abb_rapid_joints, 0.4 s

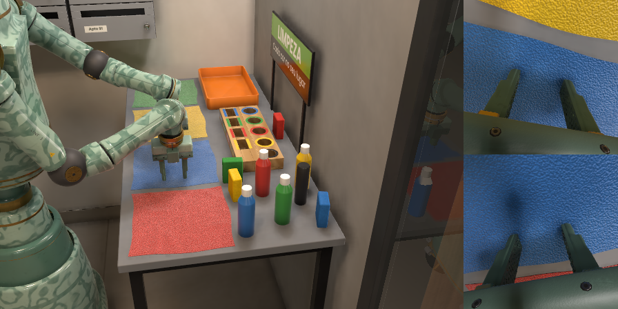R joints 28 -3 -20 86 141 131 71, 468 -93 17, 1 9 -100, 99 -11 0, 49. L joints 53 9 -64 73 79 -119 -3, 488 73 18, 1 14 -99, 99 -10 0, 49. Torso joints 348. Base. Camera 321 -1202 763, 24 82 -52, 96 -28 0
T_ROB_R: MoveAbsJ [27.9,-3.4,-20.1,85.8,141.4,131.4,70.9], vmax, fine, tool0;
T_ROB_R: g_MoveTo 49.0;
T_ROB_L: MoveAbsJ [53.0,8.9,-64.0,72.8,79.3,-118.8,-2.6], vmax, fine, tool0;
T_ROB_L: g_MoveTo 49.0;
Set_torso [348.0];
Set_base [0.0,0.0,0.0];

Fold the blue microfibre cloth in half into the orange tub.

T_ROB_R: MoveAbsJ [27.6,-4.0,-19.6,84.9,141.5,130.0,71.2], vmax, fine, tool0;
T_ROB_L: MoveAbsJ [52.7,8.8,-64.1,71.9,78.3,-117.6,-3.7], vmax, fine, tool0;
